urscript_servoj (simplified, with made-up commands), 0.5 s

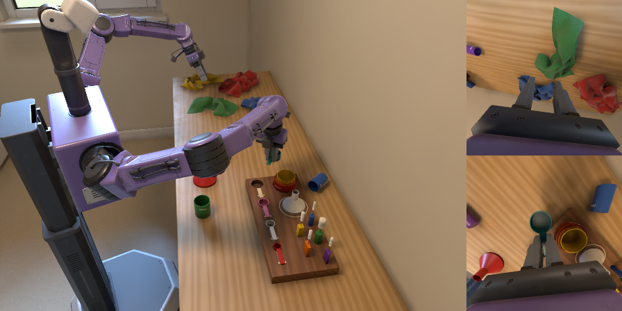R joints 120 38 58 82 89 87 -27, 601 -217 119, 12 7 -99, 60 -80 1, 12. L joints 151 41 11 82 -5 -67 -12, 595 374 178, 30 -30 -91, 45 88 -15, 37. Torso joints 691. Base. Camera 69 -991 844, 35 71 -61, 90 -45 0
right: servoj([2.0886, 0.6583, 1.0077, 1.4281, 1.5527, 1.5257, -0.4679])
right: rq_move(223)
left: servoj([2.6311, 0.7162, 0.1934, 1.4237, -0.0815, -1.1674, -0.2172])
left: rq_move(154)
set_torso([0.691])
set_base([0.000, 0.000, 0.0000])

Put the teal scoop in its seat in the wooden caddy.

right: servoj([2.1609, 0.9530, 0.9233, 1.7245, 1.5101, 1.5126, -1.0631])
right: rq_move(255)
left: servoj([2.6300, 0.7163, 0.1933, 1.4228, -0.0822, -1.1662, -0.2179])
set_base([0.000, 0.000, 0.0002])
